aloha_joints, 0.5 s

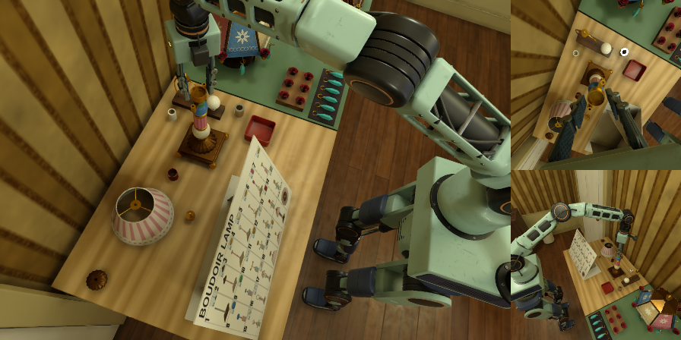R joints -7 58 -36 53 31 77 28, 677 -93 287, -1 0 -100, -77 -64 1, 47. Torso joints 442. Base. Camera 457 373 929, 3 -43 -90, -95 -30 11
[-0.121, 1.017, -0.622, 0.930, 0.535, 1.340, 0.491, 0.34, 0.442, 0.000, 0.000, 0.000]

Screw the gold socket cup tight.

[-0.122, 1.018, -0.622, 0.927, 0.534, 1.340, 0.488, 0.10, 0.442, 0.000, 0.000, 0.000]
